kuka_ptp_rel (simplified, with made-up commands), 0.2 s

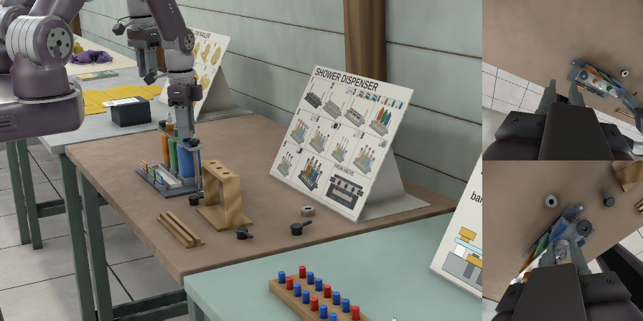R joints -31 44 14 96 1 26 66, 413 29 141, -1 0 -100, -58 -81 0, 31. L joints 17 30 -3 121 0 32 1, 404 293 252, 1 0 -100, 31 -95 0, 28. Torso joints 802. Base. Camera -170 -1814 615, 35 89 -28, 92 -38 -7

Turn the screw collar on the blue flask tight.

R: PTP_REL {A1 0.24, A2 -0.25, A3 0.40, A4 -0.05, A5 0.54, A6 -0.15, A7 23.37}
R: GRIP(20.9)
